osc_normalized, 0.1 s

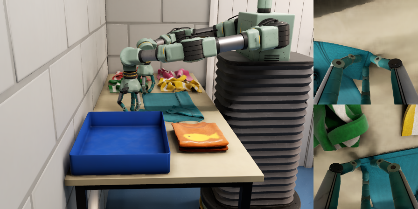R 584 -155 25, 0 0 -100, -76 65 0, 27, tips 0 -22 147, 19 11 147, -19 11 147. L 656 161 26, 0 0 -100, 96 29 -1, 26, tips 0 21 146, 18 -10 147, -19 -11 147. Base. Camera 619 1540 506, -6 -95 -31, -100 6 1

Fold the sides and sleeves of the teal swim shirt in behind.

[0.000, 0.000, 0.000, 0.000, 0.000, 0.000, 0.62, 0.000, 0.000, 0.000, 0.000, 0.000, 0.000, 0.000, 0.000, 0.000, 0.000, 0.000, 0.000, 0.000, 0.000, 0.000, 0.62, 0.000, 0.000, 0.000, 0.000, 0.000, 0.000, 0.000, 0.000, 0.000, 0.000, 0.000, 0.000]
